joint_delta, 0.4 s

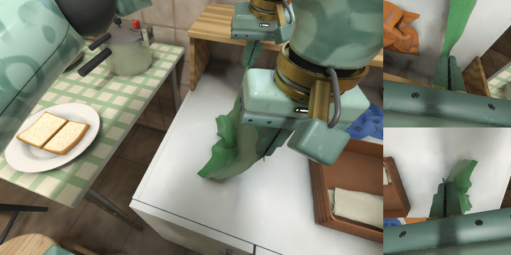R joints 138 21 -93 118 -96 102 -128, 417 -38 217, 0 1 -100, -19 98 1, 2. L joints 125 6 -90 67 127 -113 109, 656 17 217, 22 4 -97, -20 98 0, 2. Torso joints 128. Base. Head 19 52. Camera 243 24 449, 58 20 -79, 32 -95 0

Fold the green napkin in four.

R562546526482546570411501 L557438510401572441498501 B500500500
